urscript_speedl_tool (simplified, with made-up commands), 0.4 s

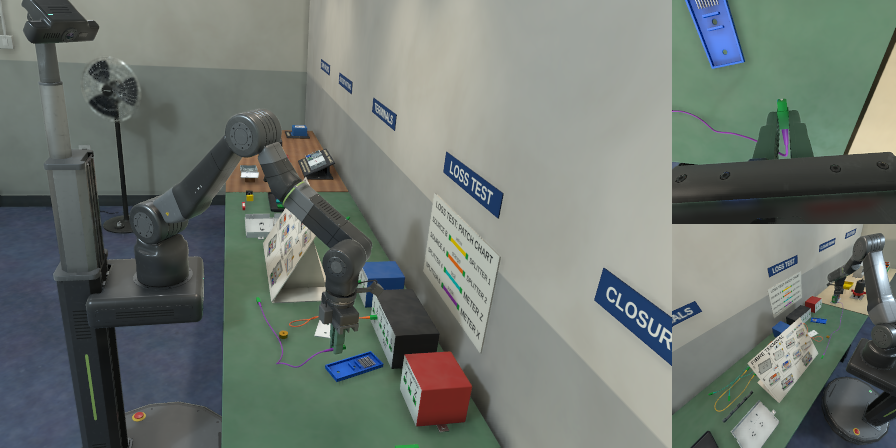R 47 749 1046, -1 100 0, 40 1 -92, 10. Base. Camera 923, 2 39 92, 100 -6 0

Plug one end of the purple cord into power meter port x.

speedl(in_tool([0.188, 0.040, 0.155, -0.01, -0.01, 0.42]), a=5)
rq_move(255)
set_base([0.000, 0.000, 0.000])
